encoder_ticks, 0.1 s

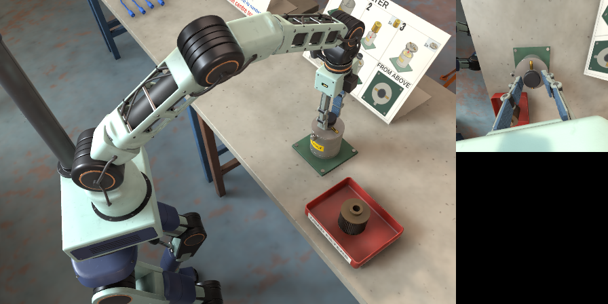R joints 11 45 30 77 -23 64 81, 611 71 157, 0 0 -100, 86 50 -1, 49. Torso joints 351. Base. Camera 227 -572 995, 8 59 -80, 96 -27 -10
2177,2557,2392,2926,1784,2781,2974,49,351,0,0,2048

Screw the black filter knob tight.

2211,2575,2456,2923,1731,2799,2690,49,351,0,0,2048
